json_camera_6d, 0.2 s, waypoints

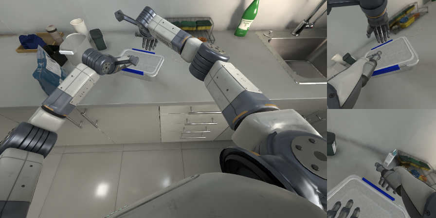R -99 -308 637, -24 43 87, 17 -86 47, 0, tips 67 89 86, 22 60 116, 5 61 123, -12 57 118, -31 52 101. L -155 -156 584, 13 40 91, 0 91 -41, 28, tips 55 -104 74, 27 -141 100, 5 -152 104, -18 -144 99, -40 -123 85. Camera 1306, 0 -53 -85
{"right": {"position": [-0.099, -0.308, 0.637], "rotation": [-0.956, -0.260, -0.136, 0.168, -0.864, 0.474], "gripper": 0.000, "thumb": [0.067, 0.089, 0.086], "index": [0.022, 0.060, 0.116], "middle": [0.005, 0.061, 0.123], "ring": [-0.012, 0.057, 0.118], "little": [-0.031, 0.052, 0.101]}, "left": {"position": [-0.155, -0.156, 0.584], "rotation": [0.992, -0.049, -0.115, -0.002, 0.914, -0.406], "gripper": 0.028, "thumb": [0.055, -0.104, 0.074], "index": [0.027, -0.141, 0.100], "middle": [0.005, -0.152, 0.104], "ring": [-0.018, -0.144, 0.099], "little": [-0.040, -0.123, 0.085]}}

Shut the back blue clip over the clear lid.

{"right": {"position": [-0.100, -0.319, 0.618], "rotation": [-0.956, -0.258, -0.138, 0.167, -0.867, 0.469], "gripper": 0.000, "thumb": [0.067, 0.089, 0.086], "index": [0.022, 0.060, 0.117], "middle": [0.005, 0.061, 0.123], "ring": [-0.012, 0.058, 0.117], "little": [-0.031, 0.052, 0.101]}, "left": {"position": [-0.156, -0.153, 0.587], "rotation": [0.992, -0.054, -0.115, 0.000, 0.904, -0.428], "gripper": 0.026, "thumb": [0.055, -0.104, 0.075], "index": [0.027, -0.143, 0.097], "middle": [0.004, -0.152, 0.104], "ring": [-0.019, -0.146, 0.094], "little": [-0.040, -0.123, 0.085]}}
